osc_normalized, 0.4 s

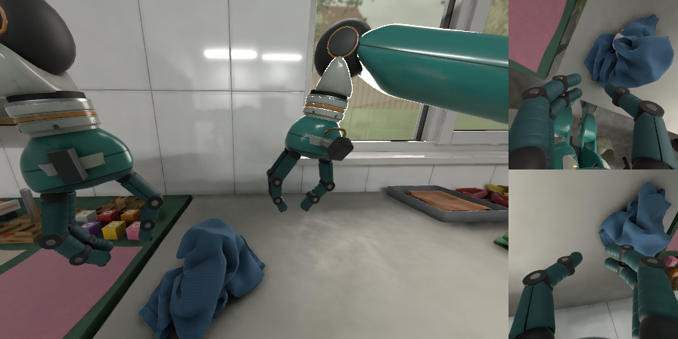R 483 -73 947, 7 20 -98, -16 97 19, 31, tips 0 -24 145, 12 24 146, -12 24 146. L 400 178 930, 11 -12 -99, 48 -86 16, 31, tips 0 25 145, 12 -24 147, -12 -24 147. Base. Head 0 15. Camera 202 0 1083, 97 0 -26, 0 -100 0

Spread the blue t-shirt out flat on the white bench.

[-0.073, 0.096, -0.125, 0.025, 0.031, 0.036, 0.53, 0.000, 0.000, 0.000, 0.000, 0.000, 0.000, 0.000, 0.000, 0.000, -0.046, -0.035, -0.053, -0.011, 0.019, -0.112, 0.52, 0.000, 0.000, 0.000, 0.000, 0.000, 0.000, 0.000, 0.000, 0.000, 0.000, 0.000, 0.000, 0.000, 0.000]
